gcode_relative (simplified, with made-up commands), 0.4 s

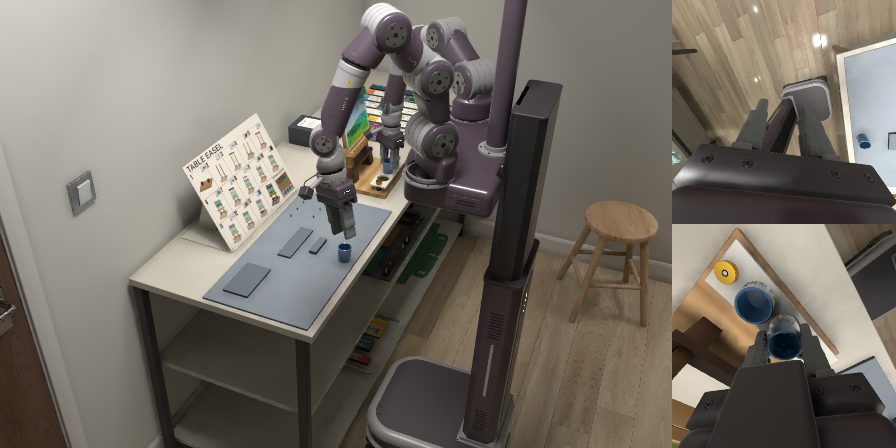R 378 -422 876, 1 0 -100, -87 49 -1, 40. L 192 410 1160, -25 9 -96, 84 -47 -27, 40. Base. Camera -356 1689 2112, 34 -76 -56, -91 -41 0

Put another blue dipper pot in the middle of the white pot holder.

T1 G91 G1 X-1.0 Y0.3 Z-9.8 A0.0 B0.0 C0.0 S38.3
